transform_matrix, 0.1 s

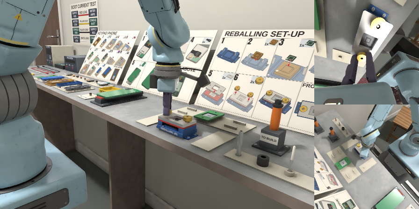R 401 -135 53, 0 0 -100, -81 -58 0, 20. Camera -29 -548 237, 66 70 -27, 73 -69 2
matrix: 0.580 -0.815 0.003 0.401 -0.815 -0.580 -0.002 -0.135 0.003 -0.001 -1.000 0.053; gripper: 0.020

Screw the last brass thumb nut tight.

matrix: 0.142 -0.990 0.002 0.400 -0.990 -0.142 -0.003 -0.131 0.003 -0.001 -1.000 0.053; gripper: 0.000
